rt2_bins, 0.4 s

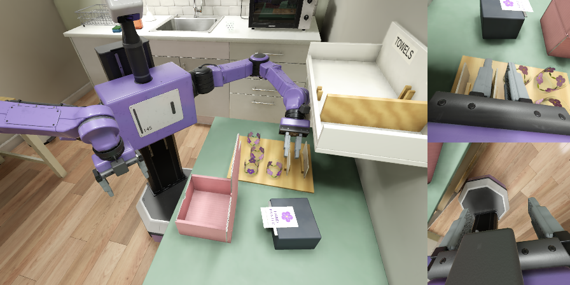R 368 -211 925, 0 0 -100, 0 -100 0, 94. L 558 280 877, 55 -65 -53, -76 -65 0, 24. Base. Camera 838 -204 1418, -62 39 -68, 58 82 -6

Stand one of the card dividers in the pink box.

0 128 128 128 128 128 128 0 120 137 111 147 144 129 191 128 128 128
